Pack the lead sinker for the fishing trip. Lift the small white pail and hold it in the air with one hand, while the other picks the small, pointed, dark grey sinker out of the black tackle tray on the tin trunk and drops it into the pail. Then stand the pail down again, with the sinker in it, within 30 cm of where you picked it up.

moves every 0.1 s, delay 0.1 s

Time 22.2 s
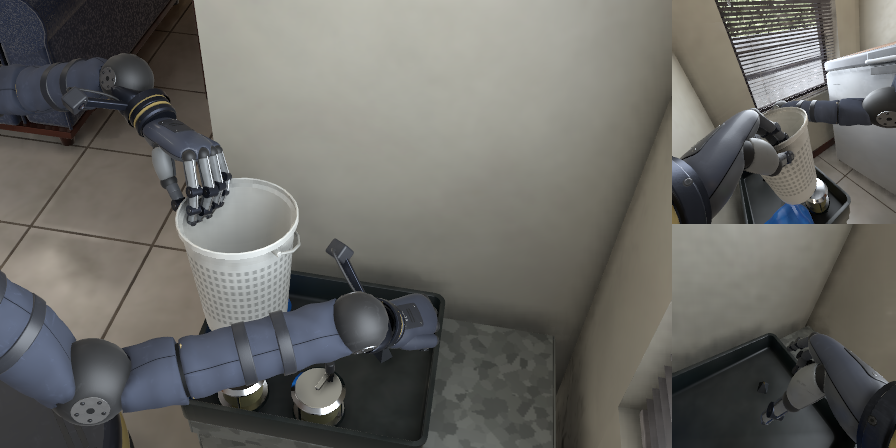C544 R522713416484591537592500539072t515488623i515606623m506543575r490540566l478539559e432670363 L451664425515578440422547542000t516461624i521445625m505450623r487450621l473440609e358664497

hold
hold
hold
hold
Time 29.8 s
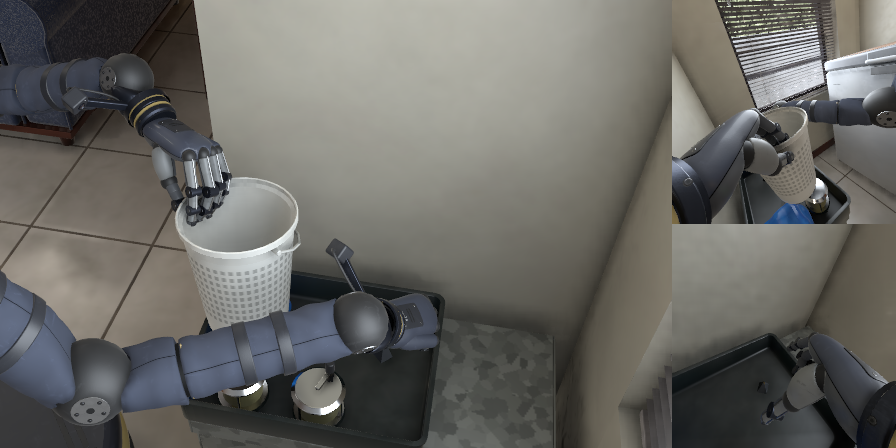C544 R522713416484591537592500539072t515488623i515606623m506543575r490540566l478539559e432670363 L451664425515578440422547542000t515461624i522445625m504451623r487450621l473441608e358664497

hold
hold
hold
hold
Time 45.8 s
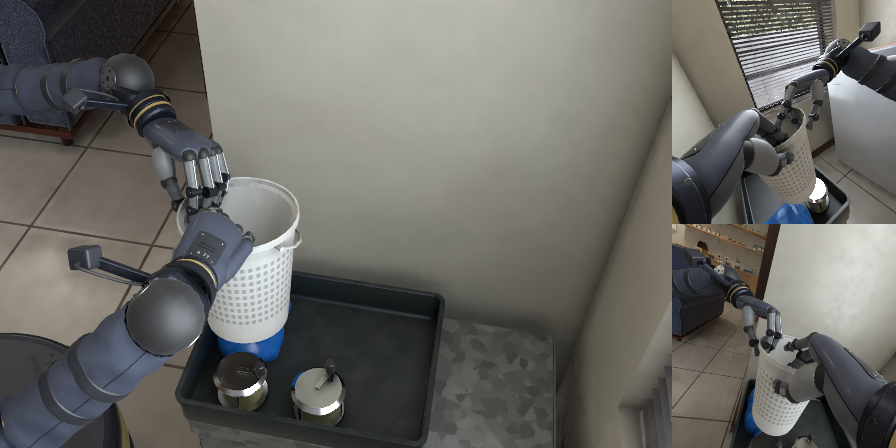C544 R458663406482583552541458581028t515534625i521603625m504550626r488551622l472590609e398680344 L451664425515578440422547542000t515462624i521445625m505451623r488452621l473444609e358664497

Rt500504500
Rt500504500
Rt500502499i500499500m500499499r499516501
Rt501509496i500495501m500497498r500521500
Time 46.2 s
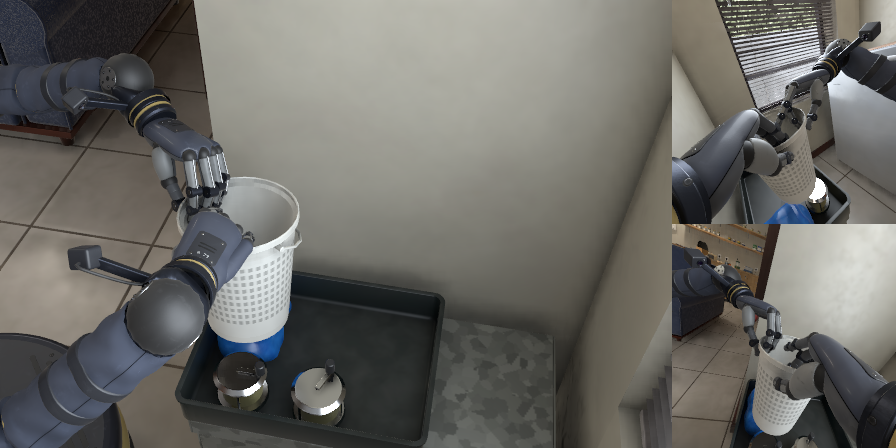C544 R458663406482583552541458581025t515536625i521603625m504550626r488551622l472590609e398680344 L451664425515578440422547542000t515462624i521445625m504451623r488452621l473444609e358664497

Rt501513495i500493502m500496498
Rt501511496
Rm500496498r500502500
Rt501510496i500497500m500494497
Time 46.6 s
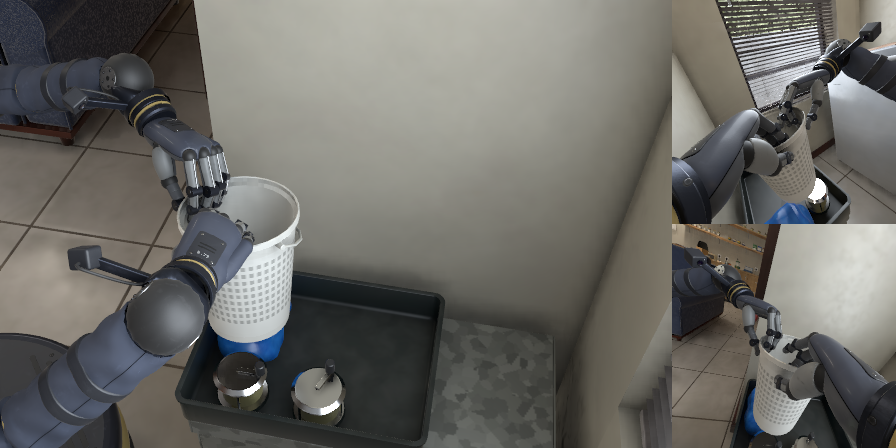C544 R458663406481583552541458581019t516540623i521597627m504550625r488571622l472590609e398680344 L451664425515578440422547541000t515461624i521445625m504451623r488452621l473445609e358664497

Rt501511496i500498500
Ri500498500l500499500
Rt501514495i500498501m501493497
Rt501518492i500495501m501492496
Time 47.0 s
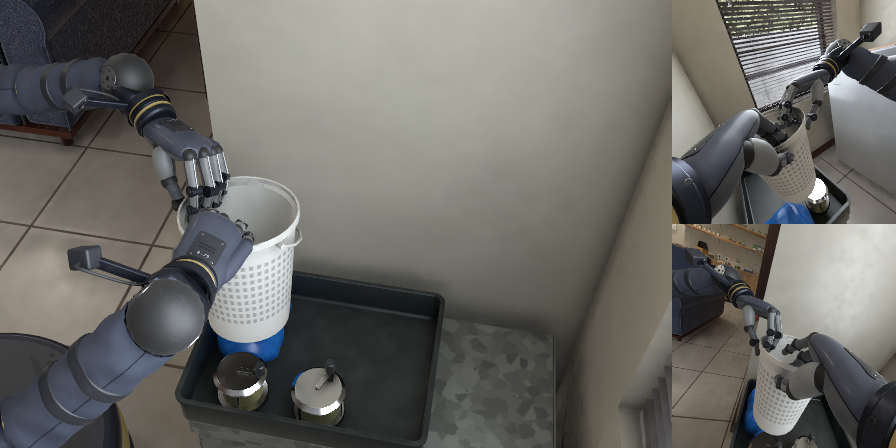C544 R458663406481583552541458581017t516540623i521594627m503550625r488571622l472590609e398680344 L451664425515578440422547541000t515461624i521445625m504451623r488452621l473445609e358664497

Rt502520491i500493501m501491495l500498501
Rt502521490i500493501m501490494
hold
Rm502489494l501500500
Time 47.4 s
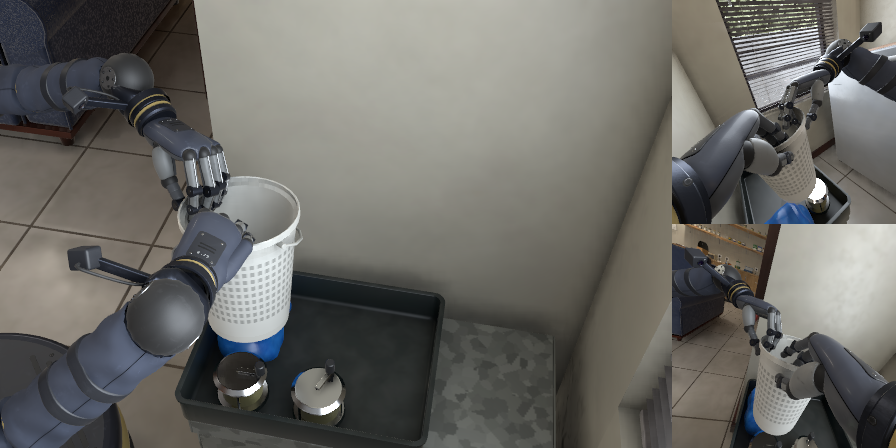C544 R457663406481583552541458581012t516542623i521587628m503550625r488571622l472589609e398680344 L451664425515578440422547541000t515461624i521444625m504451623r488452621l473445609e358664497

Rm503489494l500501500
Ri500499500m503488494
Rt501512495m503492496
Rt500502499i500501500m500499499
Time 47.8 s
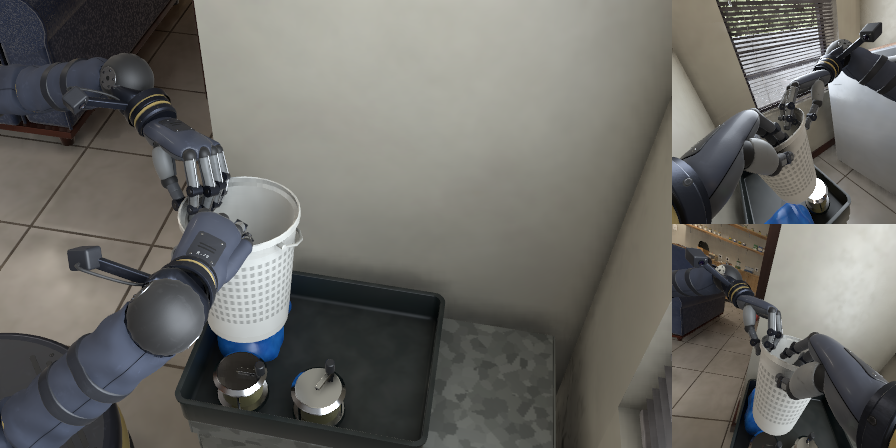C544 R457663406481583552540458581010t515542622i521585629m503550625r488571622l473589609e398680344 L451664425515578439422547541000t515461624i521444625m504451623r488452621l473445609e358664497

Rt498499500i500502500m496501500r500501500
Rt499498500i500503500m498502500r500503500l500502499
Ri500499500r500501500
Ri500497500m499501500r500499500
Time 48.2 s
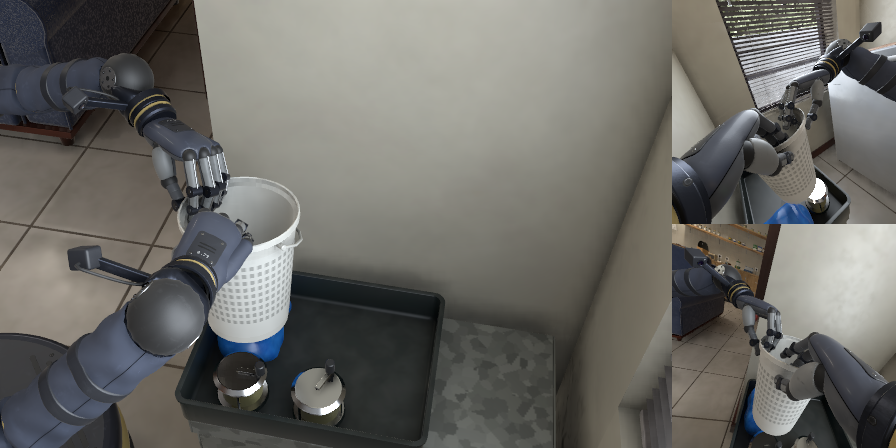C544 R458663406482583552541458581016t516538623i521588629m502551626r488573622l473588610e398680344 L451664425515578440422547541000t515461624i521444625m504451623r488452621l473445609e358664497

Ri500495499m499501499l499502500
Ri500495498r500499500l499500500
Rl499499500
Rt499502499i500494498l500497500
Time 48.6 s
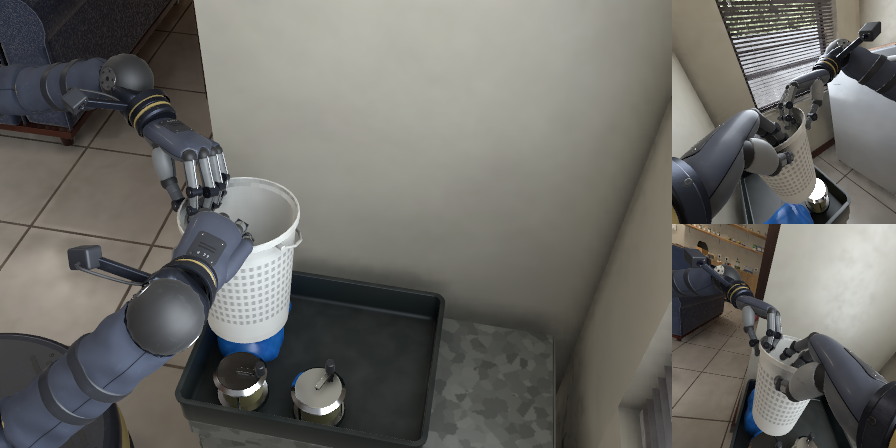C544 R458663406482583552541458581014t516538623i521582628m502552625r488571622l473588609e398680344 L451664425515578440422547541000t515461624i521444625m504451623r488452621l473445609e358664497

Ri500494499l500496500 Lt495476489i499515493m500504498r501503498l501501500
Rt499503499i500493499l500494500
Ri500493499l500492500
Ri500493499l500492500
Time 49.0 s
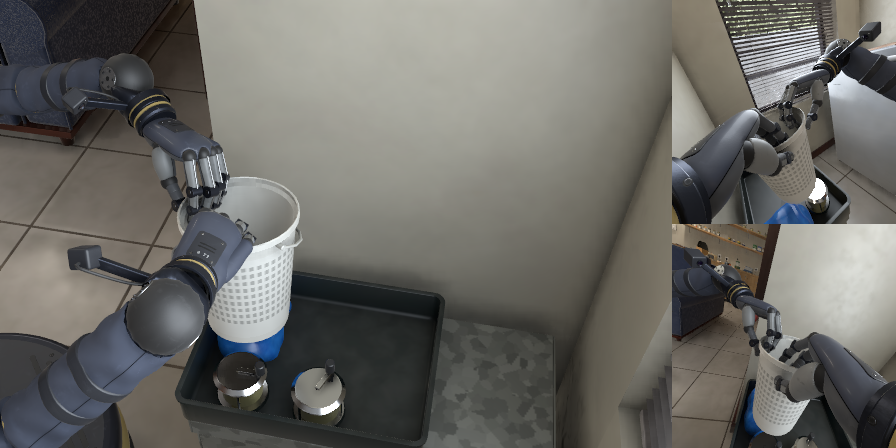C544 R458663406482583552541458581010t515538623i521574626m502552624r488572622l473582610e398680344 L451664425515578440422547541000t515461624i521444625m504451623r488452620l474445609e358664497

Ri500493499l500492500
Ri500494499l500493500
Ri500494498
R500500500t500503499i500493498
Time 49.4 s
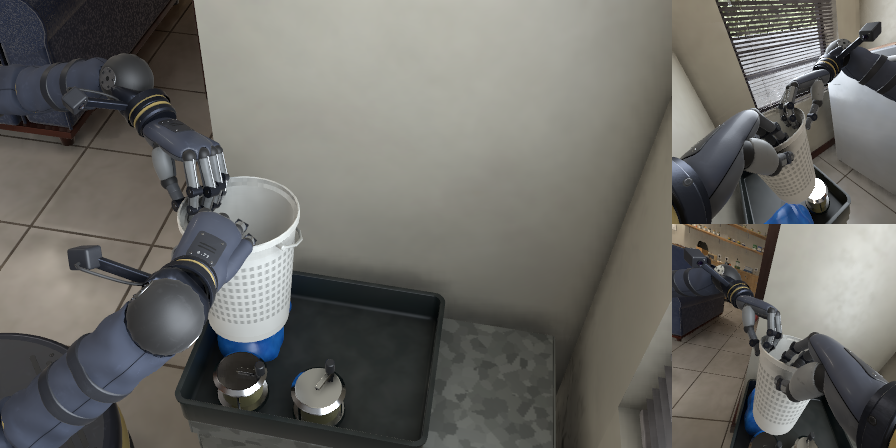C544 R458663406481583552541458581005t515538623i521566625m502552624r488572622l473572610e398680344 L451664425515578440422547541000t515461624i521444625m504451623r488452620l474445609e358664497

Ri500493499l500498500
Ri500493499 Li499515494r500502499l499501499
Ri500494499l501498499
hold
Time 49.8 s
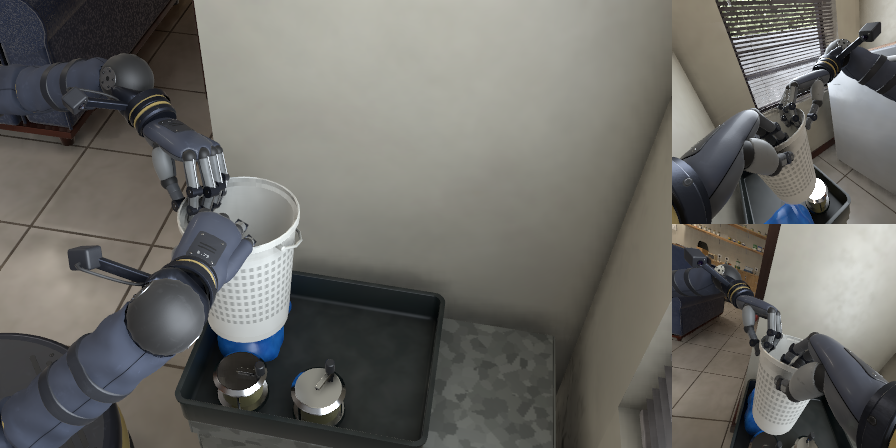C544 R458663406481583552541458581002t515538623i521559623m502552624r488572622l473570610e398680344 L451664425515578440422547542000t515461624i521444625m504451623r488452620l474445609e358664497

Rt500504498
Ri500496498l500501500
Ri500495498 Ll499500500
hold
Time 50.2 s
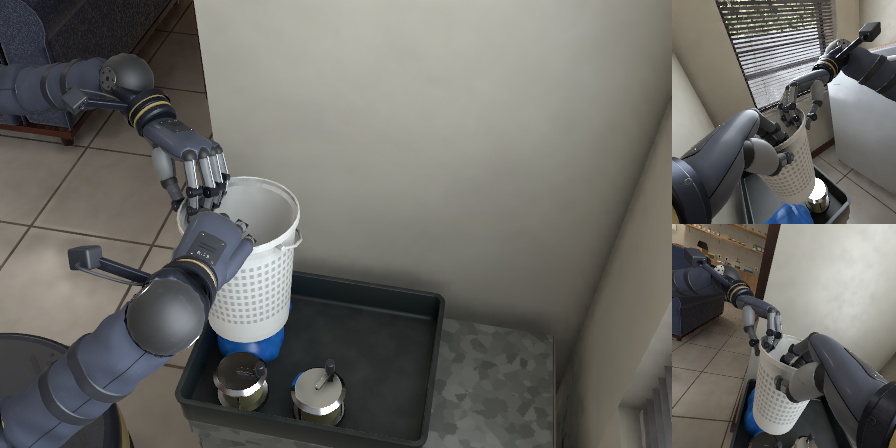C544 R458663406482583552541458581001t515538623i521557623m502552624r488572622l474569609e398680344 L451664425515578440422547542000t515461624i521444625m504451623r488452621l474445608e358664497

Ri500495498
Rt499504499i499494498
hold
Ri499494497
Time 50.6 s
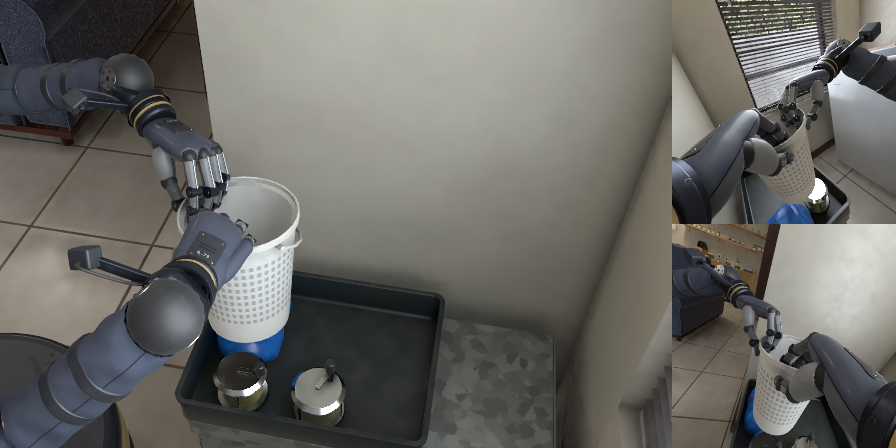C544 R458663406482583552541458581001t515538623i520557623m502552624r488572622l473570609e398680344 L451664425515578440422547542000t515461624i521444625m504451623r488452621l474445608e358664497

Ri500494497
Rt499505499i500493497
hold
hold
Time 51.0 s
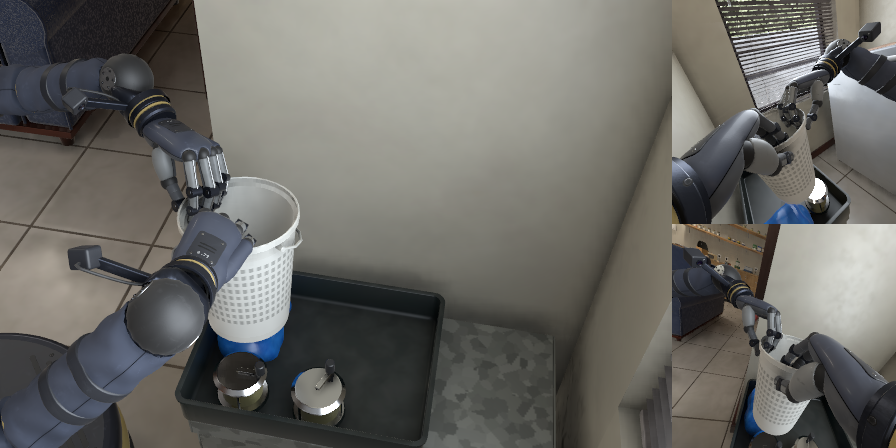C544 R458663406482583552541458581001t515537623i520556622m502552624r488572622l473570609e398680344 L451664425515578440422547542000t515461624i521444625m504451623r488452621l474445608e358664497

Ll498500500
Ri501492497
hold
hold
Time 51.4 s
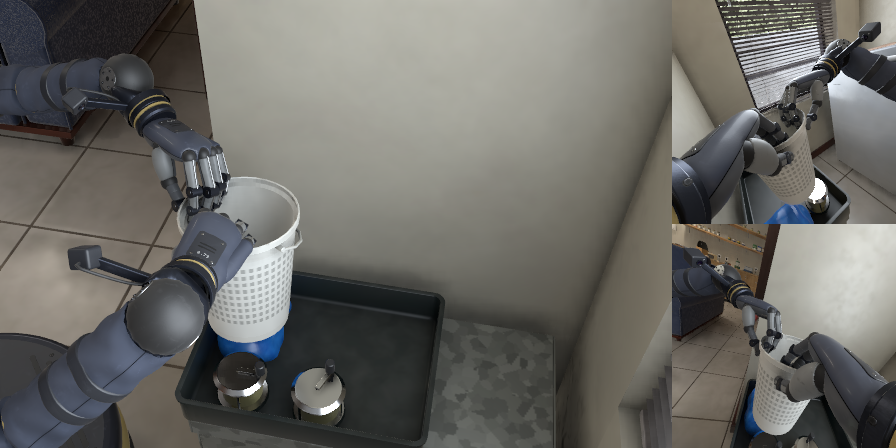C544 R458663406482583552541458581001t515538623i521556623m502552624r488572622l473570609e398680344 L451664425515578440422547542000t515461624i521444625m504451623r488452621l473444608e358664497

hold
Ri499491496
Rt498504499
hold
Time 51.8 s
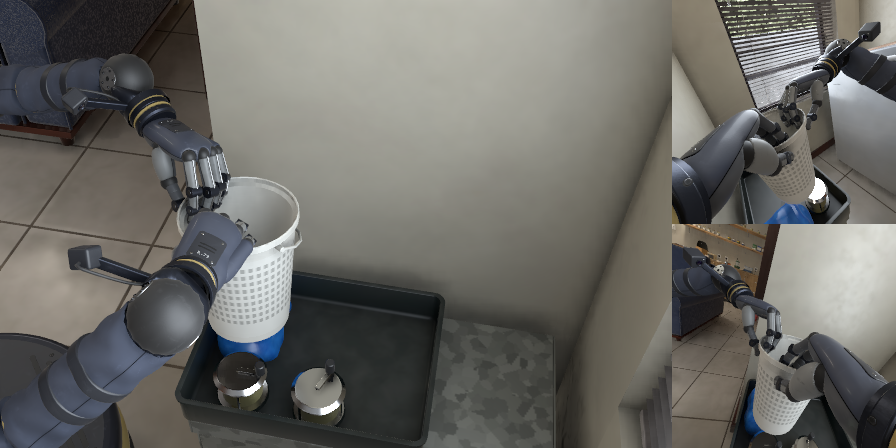C544 R458663406482583552541458581001t515537623i521556623m502552624r488572622l473570609e398680344 L451664425515578440422547542000t515461624i521444625m504451623r488452621l473444609e358664497

hold
Rt498505499
Ri499491496
hold
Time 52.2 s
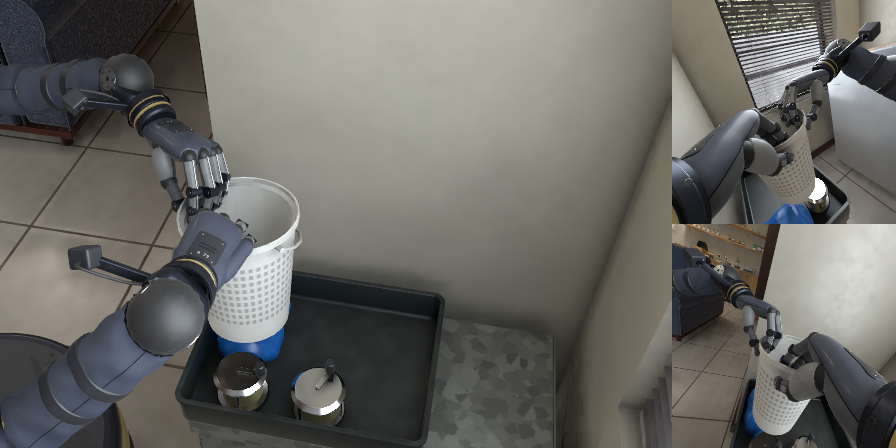C544 R458663406482583552541458581002t515537624i521556622m502552624r488572622l473570609e398680344 L451664425515578440422547542000t515461624i521444625m504451623r488452621l473444609e358664497

Ri499491495
hold
Ri500490495
hold
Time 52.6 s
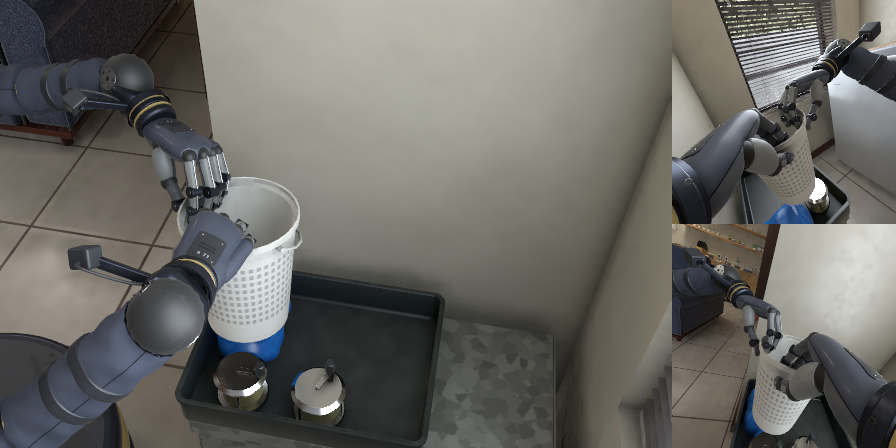C544 R458663406482583552541458581001t515537624i520555622m502552624r488572622l473570609e398680344 L451664425515578440422547542000t515461624i521444625m504451623r488452621l473444609e358664497

hold
hold
hold
hold
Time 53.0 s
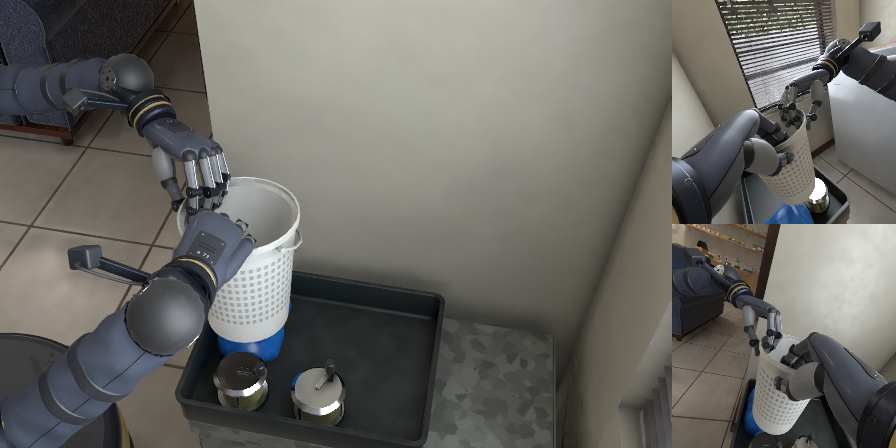C544 R458663406482583552541458581001t515537624i520555622m502552624r488572622l473570609e398680344 L451664425515578440422547542000t515461624i521444625m504451623r488452621l473444609e358664497

hold
hold
hold
Rt498504498i501489495
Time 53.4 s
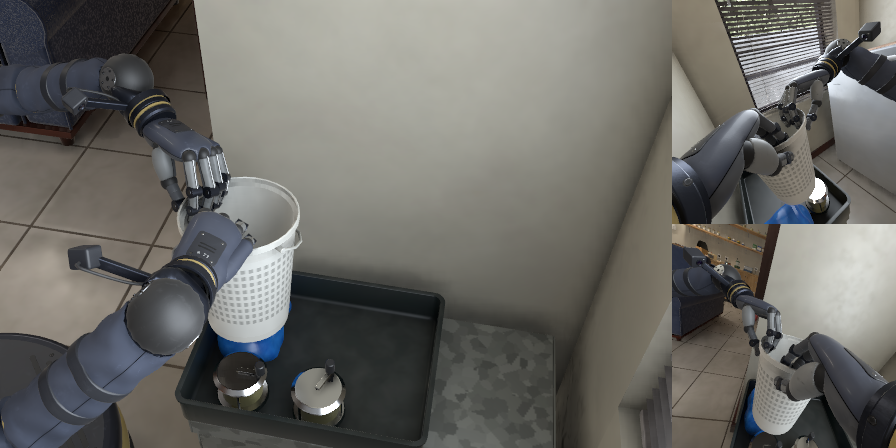C544 R458663406482583552541458581001t515537624i520555622m502552624r488572622l473570609e398680344 L451664425515578440422547542000t515461624i521444625m504451623r488452621l473444609e358664497

hold
hold
hold
hold
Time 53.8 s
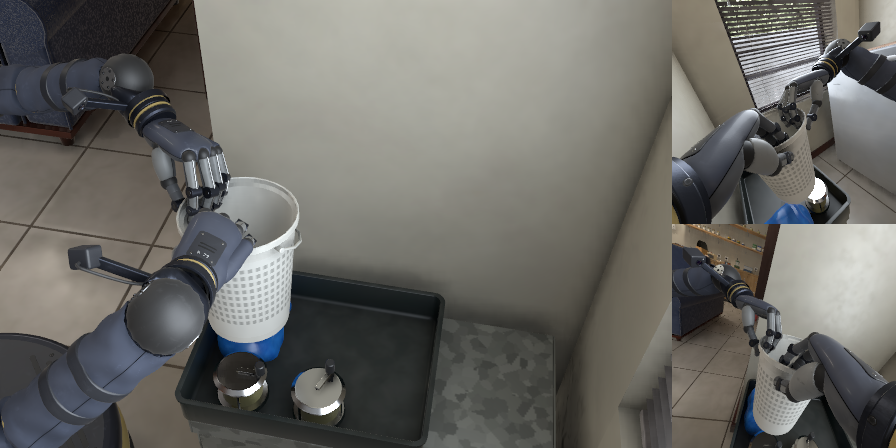C544 R458663406482583552541458581002t515536624i522555622m502552624r488572622l473570609e398680344 L451664425515578440422547542000t515461624i521445625m504451623r488452621l473444609e358664497

Rt497506499
hold
Ri498489496
Rt496506498
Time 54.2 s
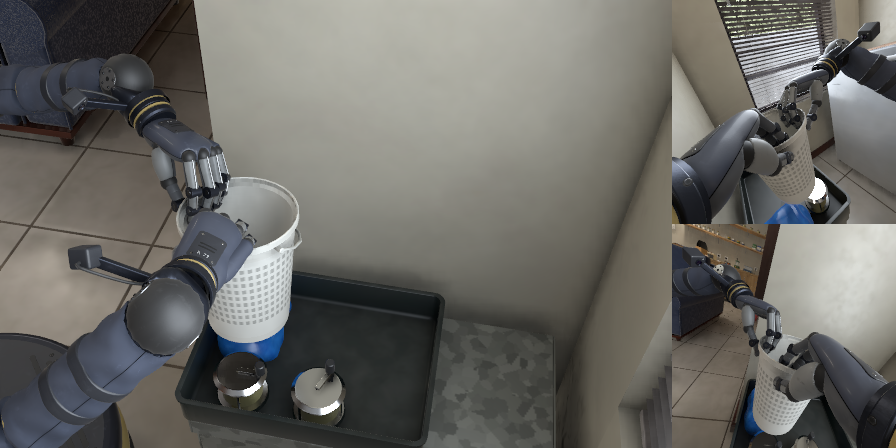C544 R458663406482583552541458581002t516536624i522555622m502552624r488572622l473570609e398680344 L451664425515578440422547542000t515461624i521445625m504451623r488452621l473444609e358664497

hold
hold
hold
Ri499490495
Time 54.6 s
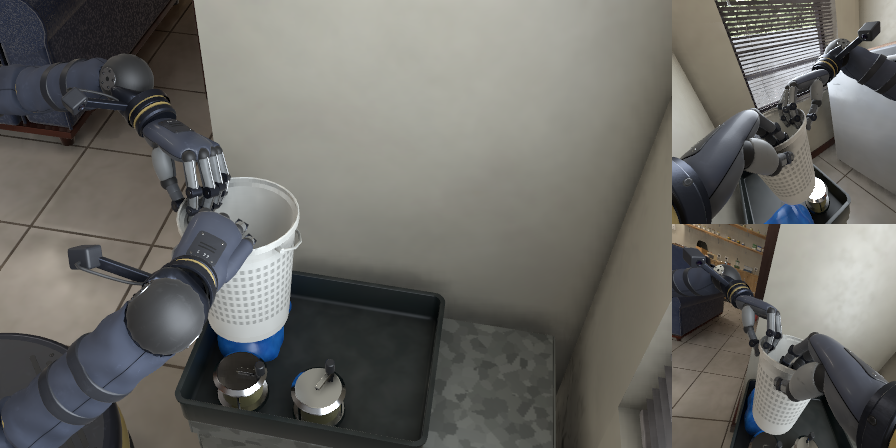C544 R458663406482583552541458581002t515536624i521555623m502552624r488572622l473570609e398680344 L451664425515578440422547542000t515461624i521444625m504451623r488452621l473444609e358664497

Ri499490494
hold
hold
hold
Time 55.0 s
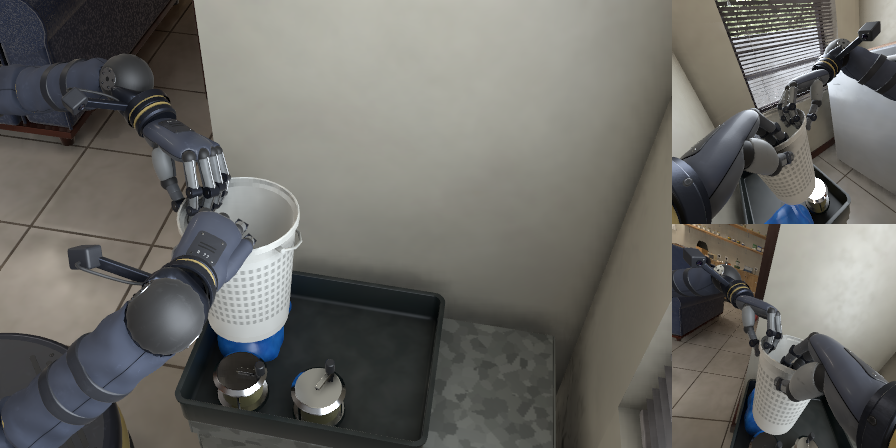C544 R458663406481583552541458581002t514537624i519555622m502552624r488572622l473570609e398680344 L451664425515578440422547542000t515461624i521444625m504451623r488452621l473444609e358664497

Rt498506498
hold
hold
hold
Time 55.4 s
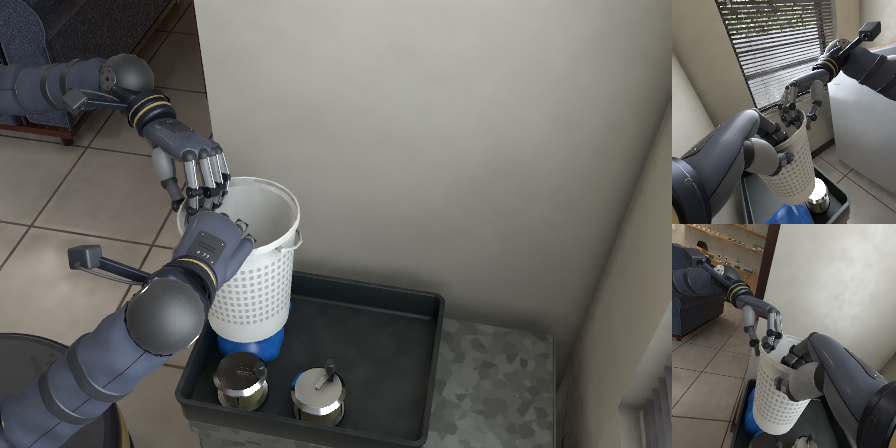C544 R458663406481583552541458581001t514537624i519555622m502552624r488572622l473570609e398680344 L451664425515578440422547542000t515461624i521444625m504451623r488452621l473444609e358664497

hold
hold
hold
hold
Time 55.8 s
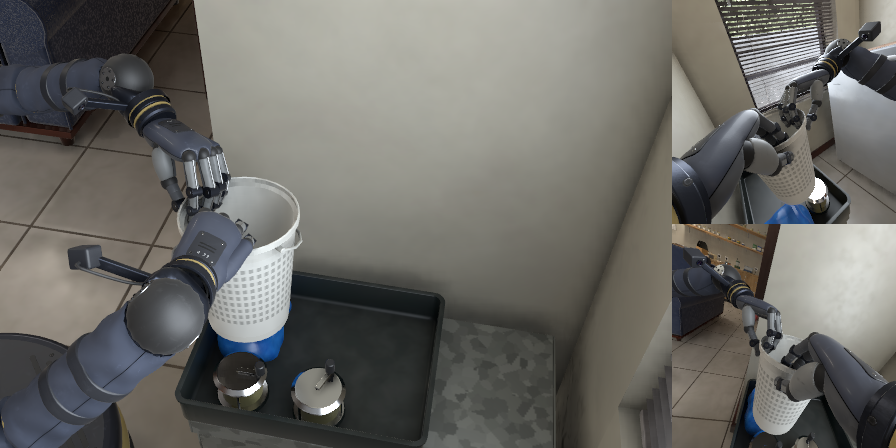C544 R458663406481583552541458581001t514537624i519555622m502552624r488572622l473570609e398680344 L451664425515578440422547542000t515461624i521444625m504451623r488452621l473444609e358664497

hold
Rt499504499i501495499r500499500l499500500 Lt496476489i499516493r501503498
Rt500501500i502506503m502500501r500491500l499493500
Rt502511496i501502501m503497499r500483500l499485500
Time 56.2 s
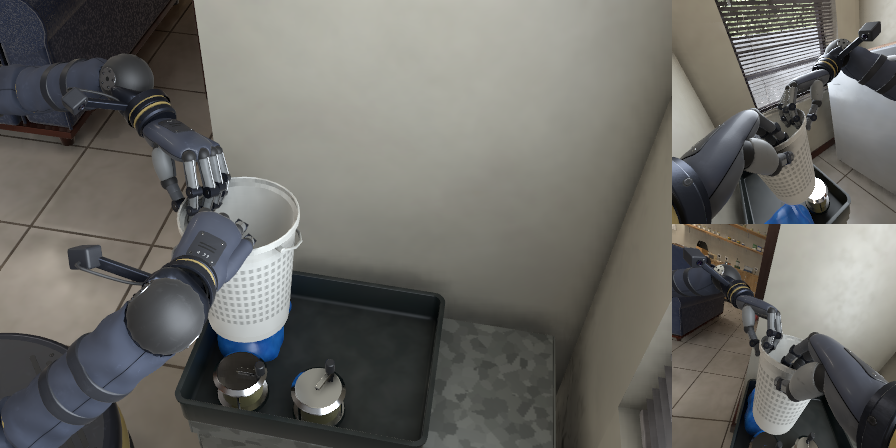C544 R458663406481583552541458581002t514537624i520556623m502552624r487571622l473570609e398680344 L451664425515578440422547542000t515461624i522444625m504451623r488452620l473444609e358664497

Rt503521491i500495498m502494497r500483500
Rt503527487i500491496m501493496l501498500 Li498515494
Rl501497499
Rl501496499
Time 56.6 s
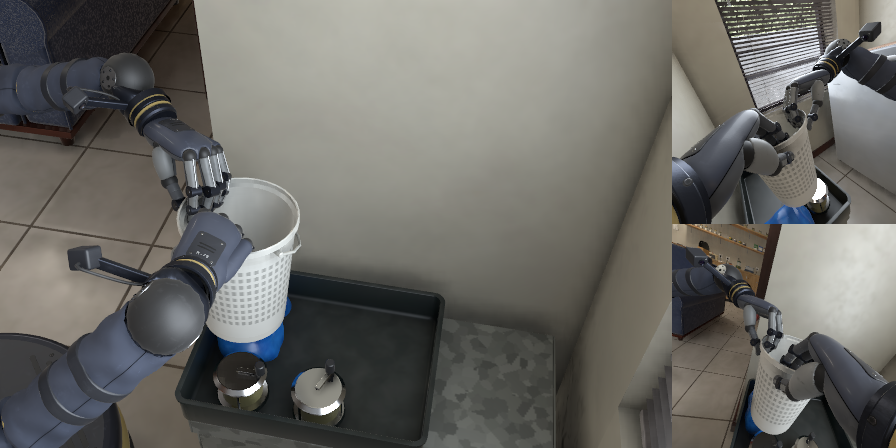C544 R457663406481583552540458582000t517538623i521556623m504549623r487554622l472560610e398680344 L451664425515578440422547542000t516461624i522445625m504451623r488452620l473442609e358664497

Rt501524489m501495498r500499500l500497499
Rl500497499
hold
Rl500498500
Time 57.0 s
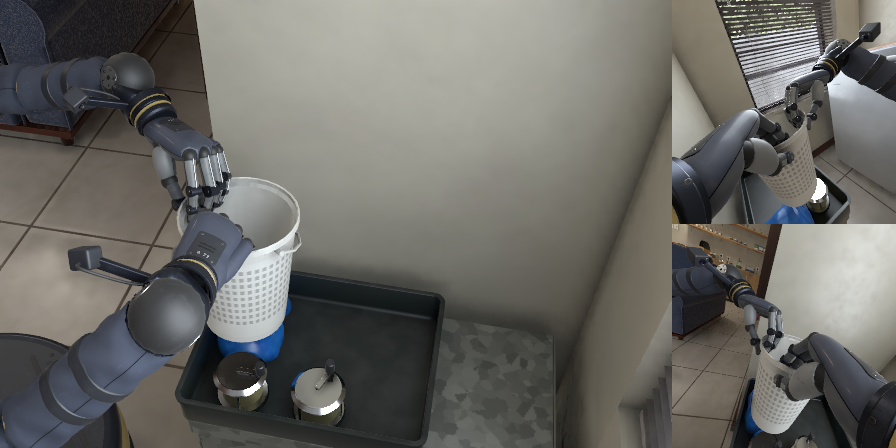C544 R457663406481584552540458582000t517539623i521556623m505549624r487553622l473561609e398680344 L451664425515578440422547542000t515461624i522445626m504451623r488452620l473443609e358664497

Rl499499500
hold
Rl499498500 Li498515493m501503498r500502499l500502500
hold
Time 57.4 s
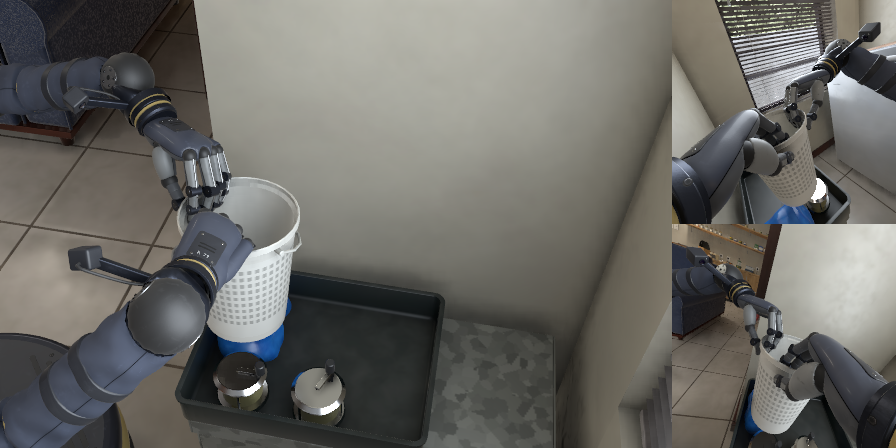C544 R457663406481584552540458582000t517539623i521556623m505549624r487553622l472562609e398680344 L451664425515578440422547542000t515461624i522445626m504451623r488452620l473443609e358664497

Lt498478491m500503499
Rl500497499 Lt497489496i499507497m500502499r500501499l500501500
Rl500496499 Lt500501500i501500500m499500500r501500500l500500499
Lt500502500i501498500m500498500r500498500l500498500
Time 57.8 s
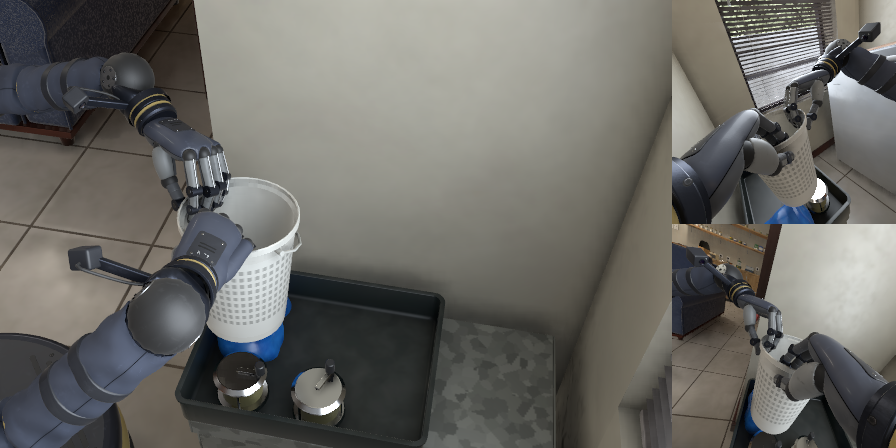C544 R457663406481584552540458582000t517539623i521556623m505549624r487553622l472561609e398680344 L451664425515578440422547542000t516462624i521444625m504451623r488451620l473442609e358664497

Rl500498500 Lt500503500i501497500m500497500r500497500
Ri499492497 Lt499504500i500497500m500496500r500496500l500497500
Rm500494497 Lt499508500i500492500m500489501r500490500l499493500
Rt500524489i499490497m500493497r500499500 Lt499516500i500484499m500486501r500479501l499486500
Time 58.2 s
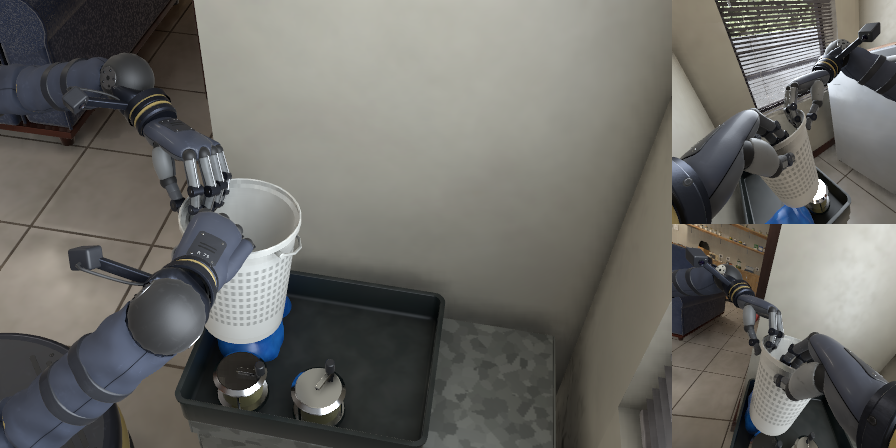C544 R457663406481583552540458582000t517540623i521557623m505549624r487553622l472560609e398680344 L451664425515578440422547542007t516466624i522439626m504447623r488448620l473440609e358664497

Rt499520491i500491497m500494497 Lt500515500i499481498m500481501r500481501l499487501
Rt498515494i500492497m500495497 Li499487499m500486501r500487501l500489500
Rt498517493i500488496m500495497 Li499497500m500491501r500493500l500493500
Rt499520491i500487495m501494496l499499500 Li500503501m500496501
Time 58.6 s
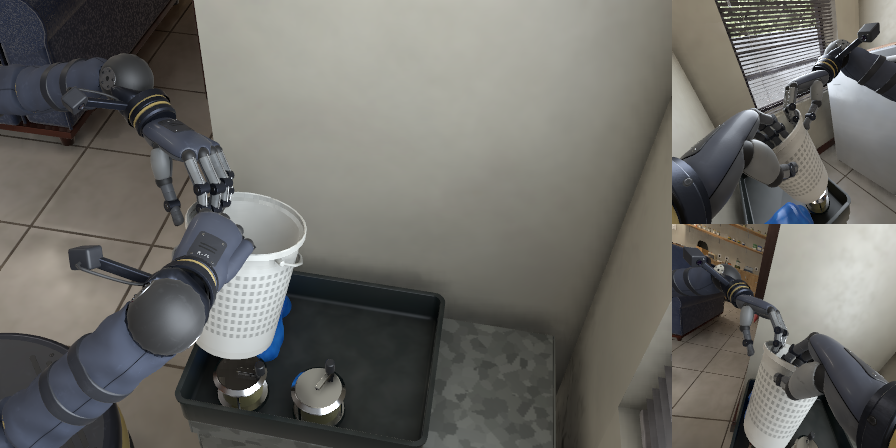C544 R458663406481583552541458581000t518541623i520559624m504548624r487552622l472560609e398680344 L451664425515578440422547542040t515480624i521422624m504429624r488428621l472426610e358664497

Rt499521491
Rt499523489i500486494m501493496r500499500 L500497500
Rt498524489i500485494l500499500 L499492500
Rt498523489m500492496 L499483500
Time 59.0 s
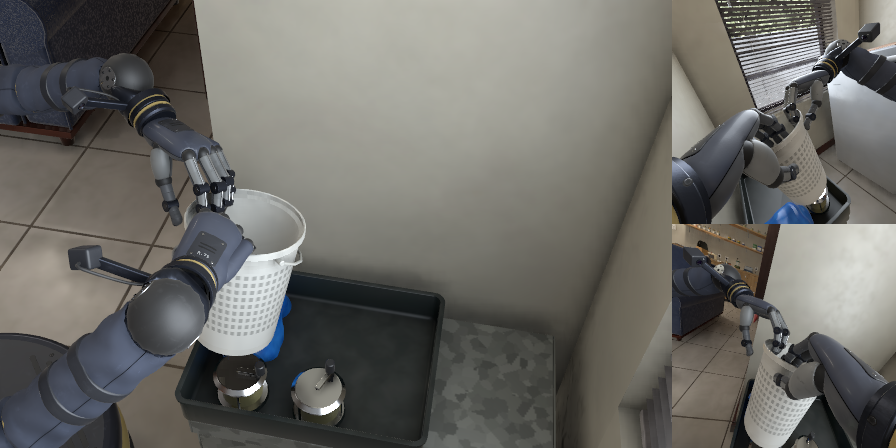C544 R458663406481583552541458581000t518541623i521559624m505549624r487551622l472559609e398680344 L451663425515578440422547542042t515482624i521425625m504425625r488425621l472422609e358664497

L499473501
L495465506
L488462513
R503499500 L483468520
